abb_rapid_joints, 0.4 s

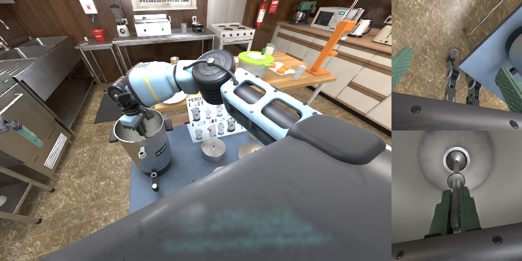R joints 106 -1 -116 56 -68 73 4, 543 1 282, 1 0 -100, -75 66 -1, 9. L joints 118 51 -105 90 -77 91 -125, 485 331 411, -1 0 -100, 31 -95 0, 110. Torso joints 514. Base. Head -27 47. Camera 87 -36 718, 60 -30 -74, -45 -89 0
T_ROB_R: MoveAbsJ [106.1,-1.4,-116.3,56.1,-68.4,73.0,3.6], vmax, fine, tool0;
T_ROB_R: g_MoveTo 9.4;
T_ROB_L: MoveAbsJ [118.2,51.4,-104.9,90.1,-77.0,91.4,-125.1], vmax, fine, tool0;
T_ROB_L: g_MoveTo 110.0;
Set_torso [514.4];
Set_base [0.0,0.0,0.0];
Set_head [-26.8,47.5];

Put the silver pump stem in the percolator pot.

T_ROB_R: MoveAbsJ [105.0,-1.7,-116.6,55.5,-68.9,72.2,3.5], vmax, fine, tool0;
T_ROB_R: g_MoveTo 0.0;
Set_base [0.0,-0.1,0.0];
